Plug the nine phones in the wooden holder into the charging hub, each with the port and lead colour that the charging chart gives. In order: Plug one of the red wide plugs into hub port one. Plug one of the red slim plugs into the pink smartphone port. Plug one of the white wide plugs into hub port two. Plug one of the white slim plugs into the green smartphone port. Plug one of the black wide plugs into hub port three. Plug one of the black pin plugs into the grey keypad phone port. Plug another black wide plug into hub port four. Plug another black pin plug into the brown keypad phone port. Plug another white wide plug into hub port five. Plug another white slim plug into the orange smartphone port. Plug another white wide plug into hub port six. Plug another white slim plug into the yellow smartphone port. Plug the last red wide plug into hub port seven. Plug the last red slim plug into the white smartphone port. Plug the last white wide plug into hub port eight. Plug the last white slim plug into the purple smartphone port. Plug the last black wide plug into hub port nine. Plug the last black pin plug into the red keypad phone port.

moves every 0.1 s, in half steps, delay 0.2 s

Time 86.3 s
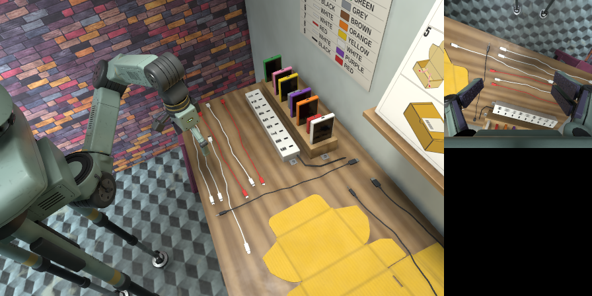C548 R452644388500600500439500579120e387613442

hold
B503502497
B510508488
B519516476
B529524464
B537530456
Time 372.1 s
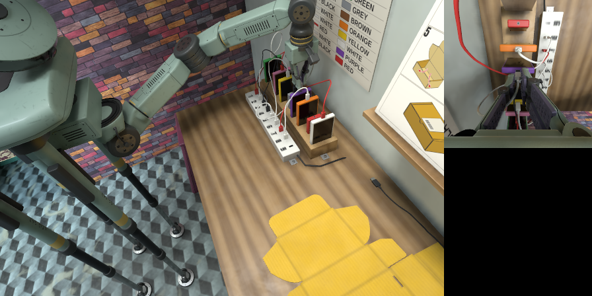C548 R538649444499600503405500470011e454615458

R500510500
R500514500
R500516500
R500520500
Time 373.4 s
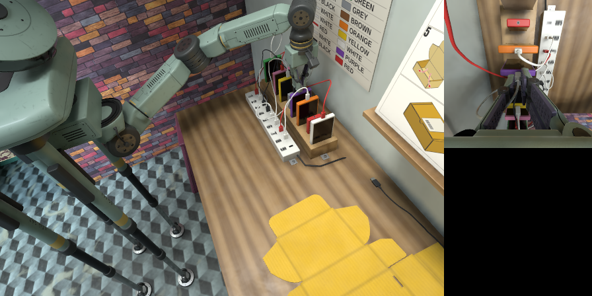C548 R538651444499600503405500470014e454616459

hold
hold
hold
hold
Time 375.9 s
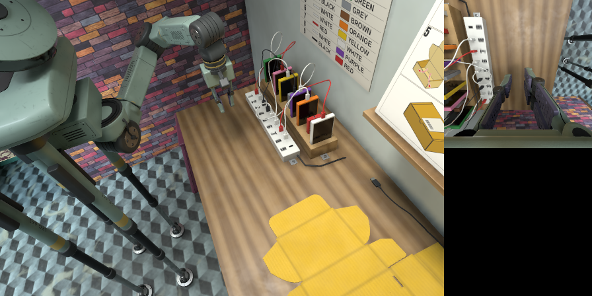C548 R476642424500600501405500469024e416610484

B502494500
B504488500
B505482500
B507477500
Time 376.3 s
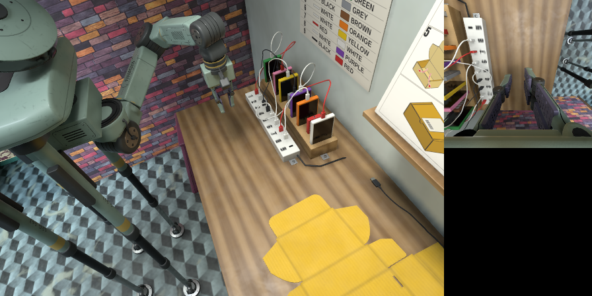C548 R477642423500600500405500469024e417610482

R499500498 B508472500
B510468501
B511463501
B512460501
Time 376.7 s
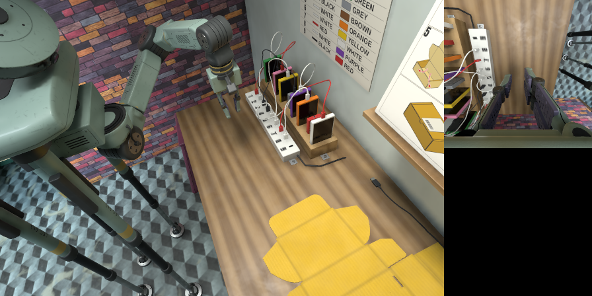C548 R483643414500600500405500470024e423610473

B512458500
B512457500
B512457500
B512458500
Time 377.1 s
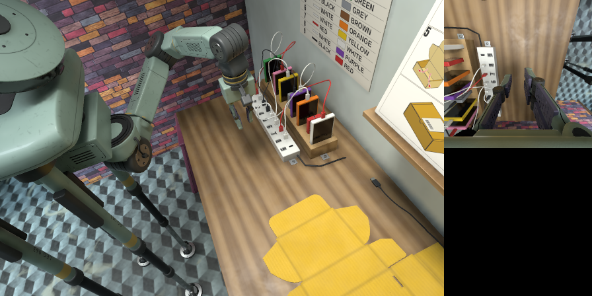C548 R492643399500600500405500469024e433610457

B513458501
B512460501
B511463500
B509466500
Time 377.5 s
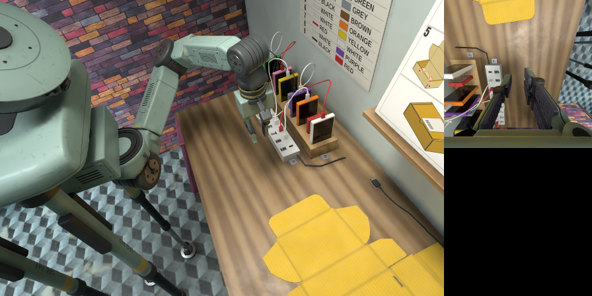C548 R502643384500600501405500469024e443610443

B508472500
B507476501
B506482500
B504487500
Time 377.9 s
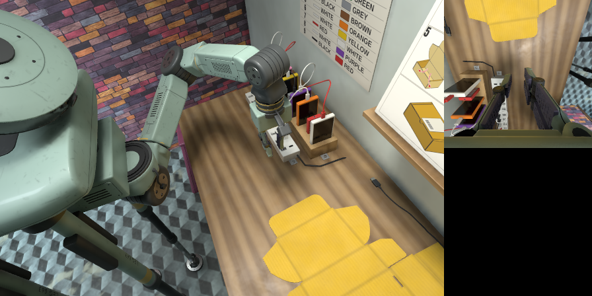C548 R510643372500600501405500469024e450610432

hold
hold
hold
hold
